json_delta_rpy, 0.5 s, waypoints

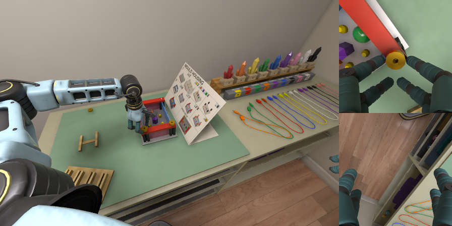R 432 -339 274, 0 0 -100, 24 97 0, 112, tips 19 -66 131, 19 66 131, -19 66 131, -19 -66 131. L 416 334 118, 0 0 -100, -99 -10 0, 31, tips 19 23 131, 19 -24 131, -19 -10 127, -19 10 127. Base. Head 27 45. Camera 126 37 604, 63 32 -71, 45 -89 0

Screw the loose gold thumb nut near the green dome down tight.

{"right": {"position": {"x": -0.3, "y": -0.3, "z": 0.0}, "index": {"index_x": 0.0, "index_y": -0.1, "index_z": 0.0}, "middle": {"middle_x": 0.0, "middle_y": -0.1, "middle_z": 0.0}, "ring": {"ring_x": 0.0, "ring_y": 0.1, "ring_z": 0.0}}, "left": {"position": {"x": -16.8, "y": -15.0, "z": 0.0}, "rotation": {"roll": -0.3, "pitch": -0.2, "yaw": 69.6}, "grip": 0.27, "thumb": {"thumb_x": 0.0, "thumb_y": -0.6, "thumb_z": 0.5}, "index": {"index_x": 0.0, "index_y": 0.5, "index_z": 0.0}, "middle": {"middle_x": 0.0, "middle_y": -12.2, "middle_z": 3.4}, "ring": {"ring_x": 0.0, "ring_y": 13.0, "ring_z": 3.5}}, "base": {"forward": 0.1, "left": -0.1, "turn_left": 0.0}}
